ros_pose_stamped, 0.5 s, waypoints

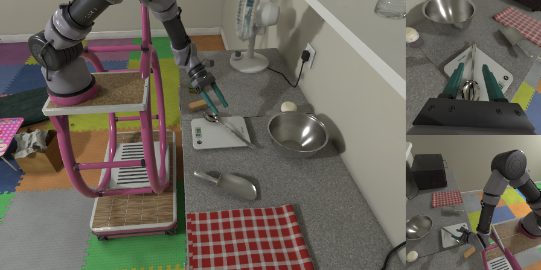R 341 471 109, 59 50 -63, 64 -77 0, 44. Camera 1140 337 762, -71 6 -70, 8 100 0
pose: {position: {x: 0.3411, y: 0.4707, z: 0.1088}, orientation: {x: -0.848, y: -0.308, z: -0.404, w: 0.148}}
gripper: {position: 0.0440}

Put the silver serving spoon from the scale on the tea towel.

pose: {position: {x: 0.3630, y: 0.4891, z: 0.0454}, orientation: {x: -0.848, y: -0.308, z: -0.404, w: 0.148}}
